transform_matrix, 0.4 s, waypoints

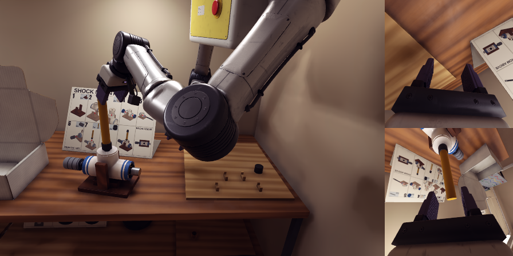R -354 67 347, -34 46 -82, -85 -52 6, 50. L -118 150 129, -18 28 -94, -50 80 34, 60. Base. Camera -355 -631 539, 33 86 -39, 94 -34 6
right matrix: 0.403 -0.850 -0.339 -0.354 -0.714 -0.524 0.464 0.067 -0.572 0.055 -0.818 0.347; gripper: 0.050
left matrix: -0.847 -0.500 -0.179 -0.118 -0.531 0.798 0.284 0.150 0.001 0.336 -0.942 0.129; gripper: 0.060
base: 0.000 0.000 0.000

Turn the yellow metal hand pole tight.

right matrix: 0.325 -0.942 -0.083 -0.375 -0.934 -0.333 0.125 0.096 -0.145 0.037 -0.989 0.397
left matrix: -0.847 -0.500 -0.179 -0.117 -0.531 0.799 0.283 0.150 0.001 0.335 -0.942 0.130
